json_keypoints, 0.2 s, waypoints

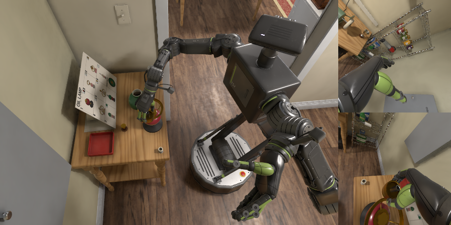R 529 -96 244, 0 0 -100, 80 59 0, 52, tips 15 15 124, 24 81 125, 6 82 125, -10 42 56, -22 41 51. L 439 442 679, 99 -13 3, -13 -92 38, 96, tips 15 12 123, 21 -106 124, 4 -106 125, -13 -107 122, -28 -104 102. Base. Camera 611 519 1195, -17 -52 -84, -95 33 -2
{"right": {"points": [529.1, -95.7, 363.5, 499.6, -116.9, 243.6, 557.4, -74.1, 243.4], "thumb": [15.2, 14.6, 124.3], "index": [24.4, 80.9, 125.5], "middle": [6.0, 82.1, 124.7], "ring": [-9.7, 42.2, 56.1], "little": [-22.1, 41.4, 50.7]}, "left": {"points": [320.2, 457.3, 675.5, 431.6, 388.7, 701.1, 446.7, 494.9, 657.0], "thumb": [15.0, 12.0, 123.1], "index": [21.1, -105.7, 124.2], "middle": [3.9, -106.2, 125.3], "ring": [-12.6, -106.9, 121.5], "little": [-28.1, -104.4, 102.2]}, "base": [0.0, 0.0, 0.000]}

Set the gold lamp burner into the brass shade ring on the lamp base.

{"right": {"points": [517.3, -133.7, 359.6, 495.6, -154.3, 239.9, 535.6, -113.7, 239.2], "thumb": [17.6, 36.6, 120.3], "index": [22.6, 65.9, 123.4], "middle": [6.1, 76.0, 123.8], "ring": [-9.8, 42.3, 55.9], "little": [-21.9, 41.4, 50.7]}, "left": {"points": [320.2, 457.4, 675.5, 431.7, 388.9, 701.0, 446.7, 495.1, 656.8]}, "base": [-0.2, -0.2, 0.000]}
